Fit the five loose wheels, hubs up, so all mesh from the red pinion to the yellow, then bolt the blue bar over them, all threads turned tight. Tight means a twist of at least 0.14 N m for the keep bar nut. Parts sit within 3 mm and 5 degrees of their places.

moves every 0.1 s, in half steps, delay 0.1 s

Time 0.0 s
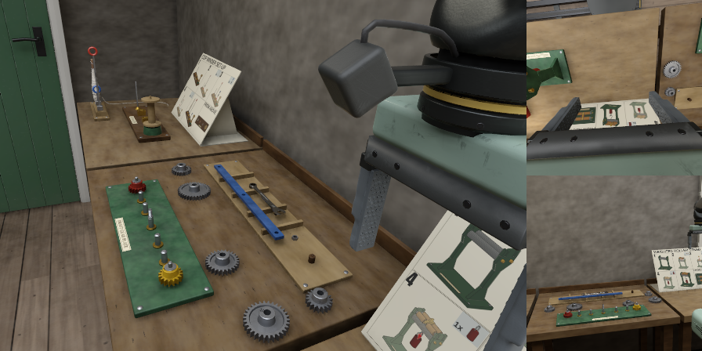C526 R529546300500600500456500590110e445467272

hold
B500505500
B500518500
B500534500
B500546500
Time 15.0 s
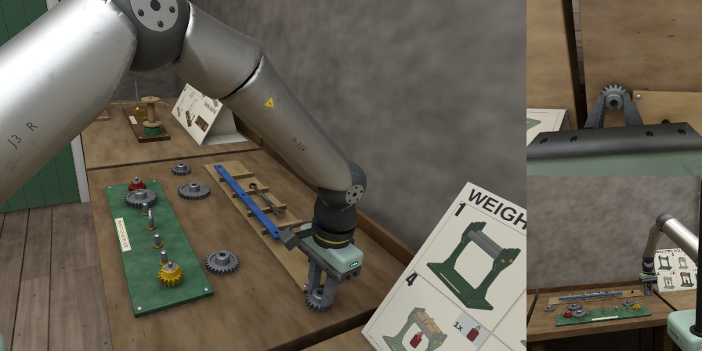C526 R532621375500600500445500584027e468506345

R499446502
R494420504
R485412511
R456434527500502500500e451464497
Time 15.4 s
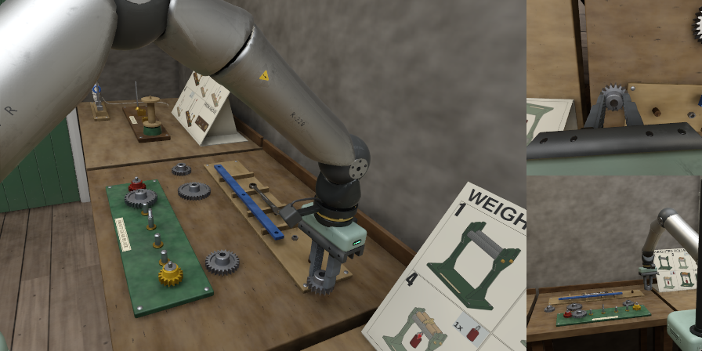C526 R531608376500600500445500584027e465501342

R429468546e443474513
R416490556500502500500
R414498555500502500500
R414500555500502500500
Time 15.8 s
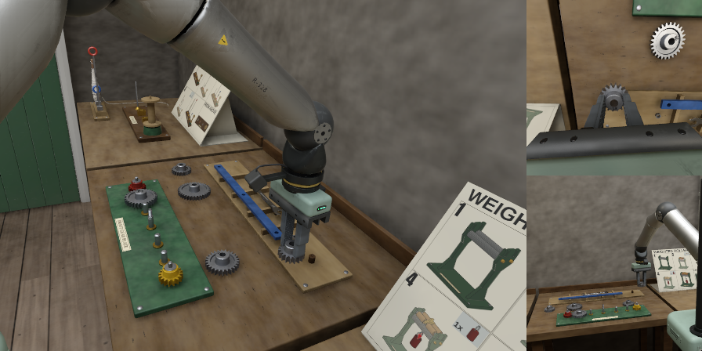C526 R516601386500600500446500584027e453494343

R414500555500502500500
R413498557500502500500
R413498557500502500500
R413500557500502500500
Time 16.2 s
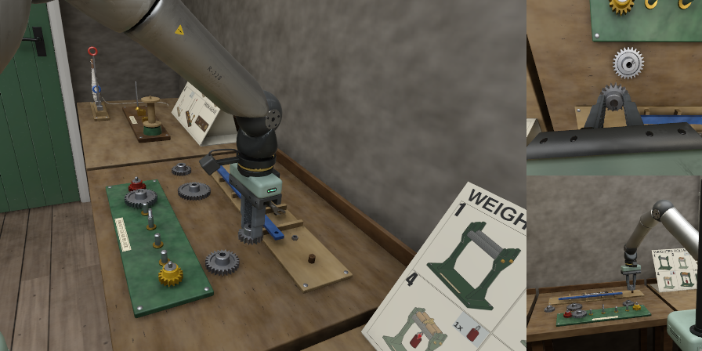C526 R497601398500600500448500585027e443492347

R414500555499502502500
R414500555499502502500
R416500556500502500500e451508518
R414498555502502501500e448510520
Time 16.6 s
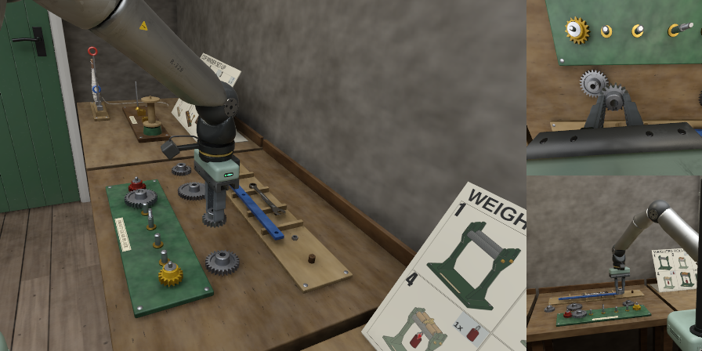C526 R478602410500600499449501586027e433493350

R413498557502502501500e454512517
R414500555500504500500
R414500555
R414498555500502500500
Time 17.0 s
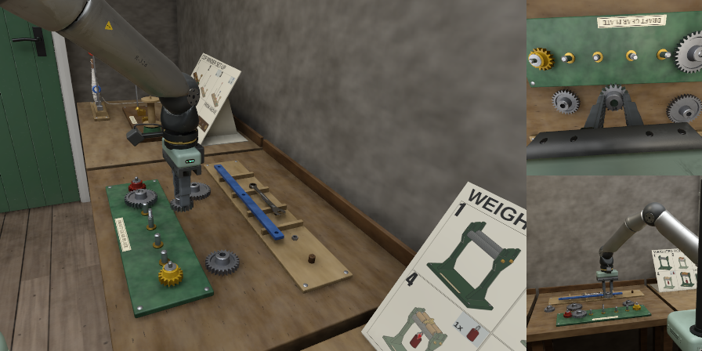C526 R459601423500600500451500587027e422496354

R416500556
R417508552500502500500
R426518547
R453528530
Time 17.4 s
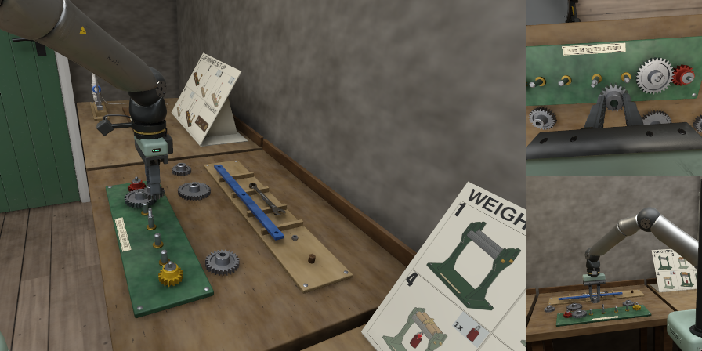C526 R440603434500600499452501588027e414501359

R479532513
R497522503
hold
hold
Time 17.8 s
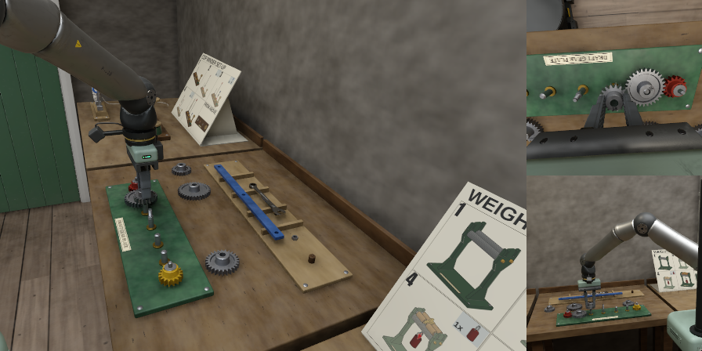C526 R436608437500600499452500588027e411506362

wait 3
R500506500
R498512499
R498516499
R500514500
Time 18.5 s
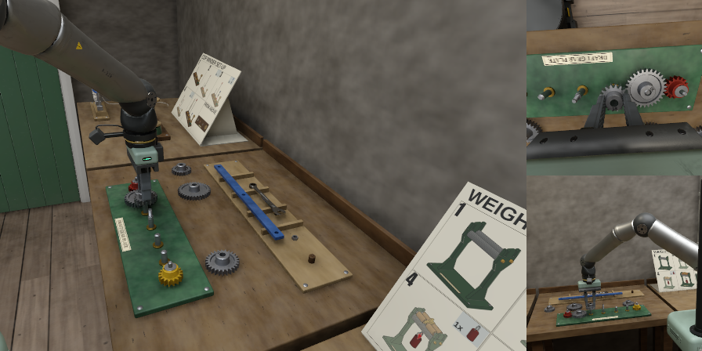C526 R436610437500600499452500588027e412506363

R500516500
R500516500
R500516500
R500514500
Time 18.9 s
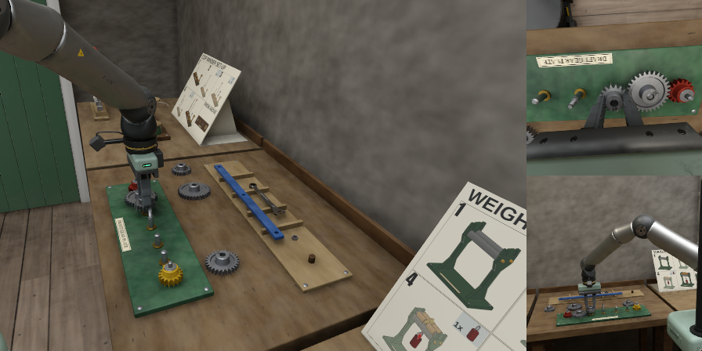C526 R436613437500600500452500588027e412508364

R500512500
R500510500
R500508500
hold
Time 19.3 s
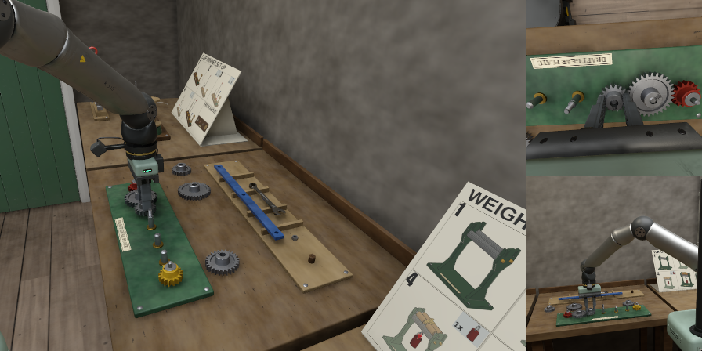C526 R436616437500600499452500588027e412509365

hold
R500502500500500500510
hold
R500496500
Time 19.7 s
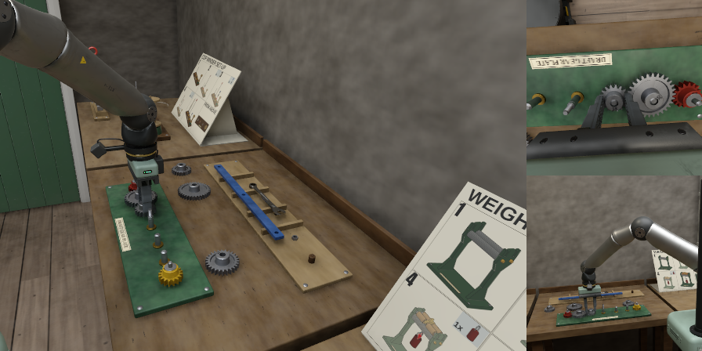C526 R436617437500600499452500588037e412510365

R501476498
R503454503500498500500
R515442521503488499500
R527446539505476498503
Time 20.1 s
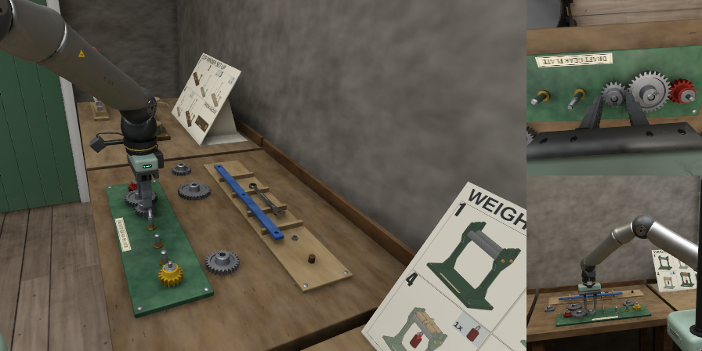C526 R436612437500600500452500588037e412507363

R538466555508464497500
R543488563509458495500
R546500567509458495500e531546528
R546500567509458493504
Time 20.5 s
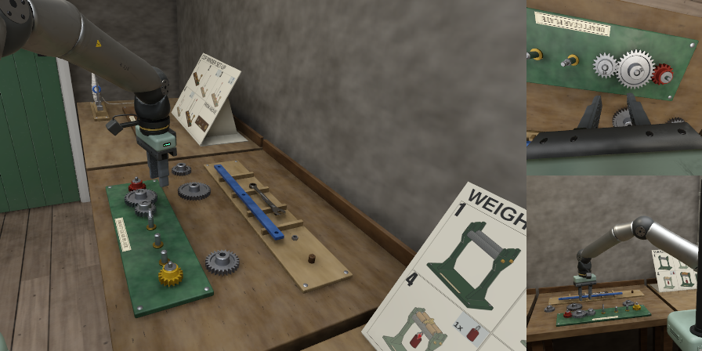C526 R444604449502600505432498573040e418511366

R544500566509458493500
R546502567509458493500
R545514564510460491500
R538526559508464492500
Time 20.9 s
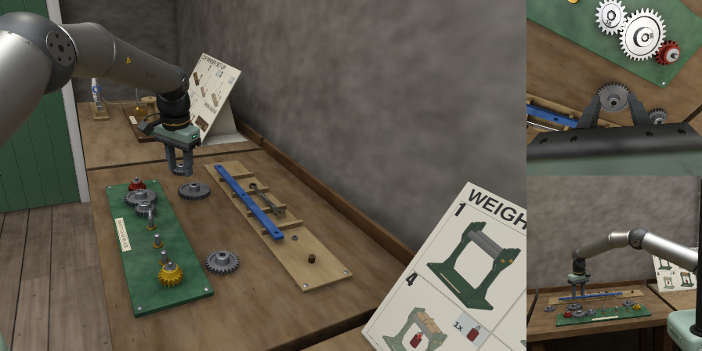C526 R454604463504599512412498547044e427523372

R523532538504476495500
R510534517503490497500
R502518505
hold
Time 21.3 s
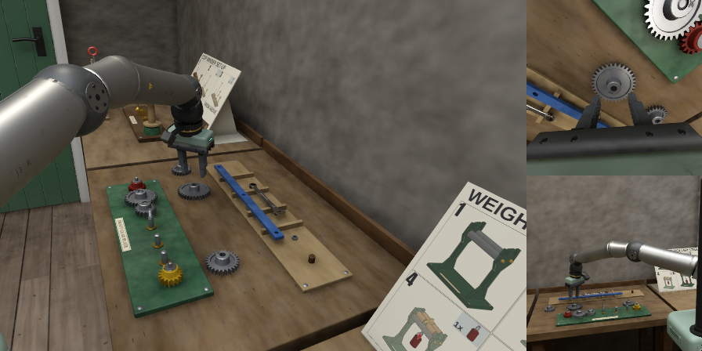C526 R459610472505598517405500530044e433537376

R500500500
hold
R500504500
R500516500
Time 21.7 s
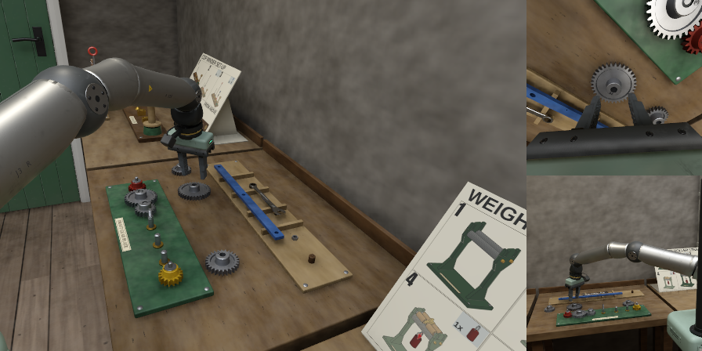C526 R459611472506598517405500530044e433537376

R500530500500500500497
R500534500
R500528500
R500520500
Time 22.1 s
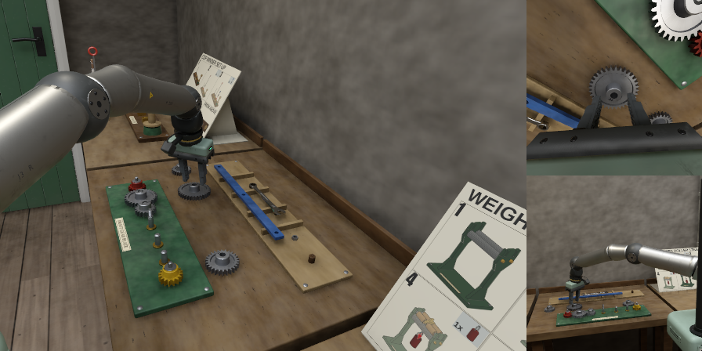C526 R459617472506598517405500530041e433541377

R500514500
R500510500
hold
R500502500
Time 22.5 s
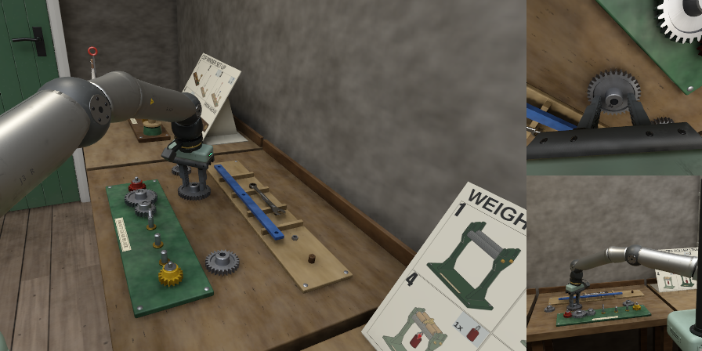C526 R459620472506598517405500530041e433542377

R500500500500500500460
hold
hold
hold
